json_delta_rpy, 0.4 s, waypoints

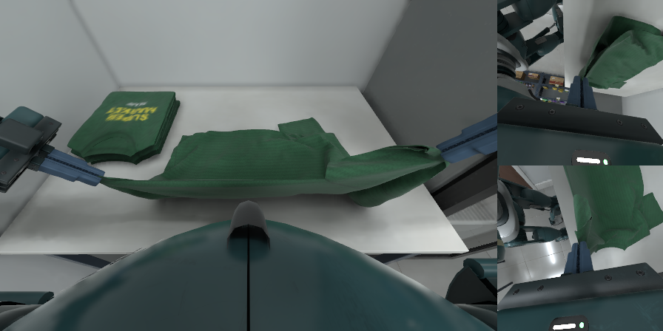R 268 -268 1101, 10 42 -90, 99 -7 8, 2. L 286 268 1015, 1 -64 -77, 100 -1 2, 3. Base. Head 0 52. Camera 104 0 1279, 62 0 -79, 0 -100 0

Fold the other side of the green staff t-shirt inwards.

{"right": {"position": {"x": -20.5, "y": -0.1, "z": -36.4}, "rotation": {"roll": 2.4, "pitch": 4.4, "yaw": 1.5}, "grip": 0.00}, "left": {"position": {"x": -30.4, "y": 1.8, "z": -37.3}, "rotation": {"roll": -0.1, "pitch": 1.4, "yaw": -0.6}, "grip": 0.00}, "base": {"forward": 0.1, "left": -0.1, "turn_left": 0.0}, "head": {"pan": 0.0, "tilt": -0.1}}
